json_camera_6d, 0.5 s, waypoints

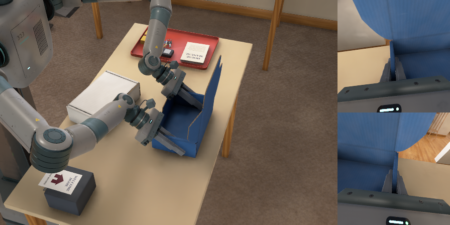R 46 130 1413, 78 58 21, -31 67 -68, 9. L 128 -28 1574, 78 59 23, -30 66 -68, 10. Base. Camera 1106, -1 -71 -70
{"right": {"position": [0.046, 0.130, 1.413], "rotation": [0.535, -0.464, -0.706, -0.314, 0.666, -0.676], "gripper": 0.009}, "left": {"position": [0.128, -0.028, 1.574], "rotation": [0.553, -0.462, -0.693, -0.305, 0.663, -0.684], "gripper": 0.010}, "base": [0.000, 0.000, 0.000]}

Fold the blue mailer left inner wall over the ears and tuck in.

{"right": {"position": [0.046, 0.128, 1.416], "rotation": [0.513, -0.493, -0.703, -0.291, 0.671, -0.682], "gripper": 0.000}, "left": {"position": [0.130, -0.018, 1.585], "rotation": [0.519, -0.492, -0.699, -0.280, 0.674, -0.683], "gripper": 0.023}, "base": [0.000, 0.000, 0.000]}
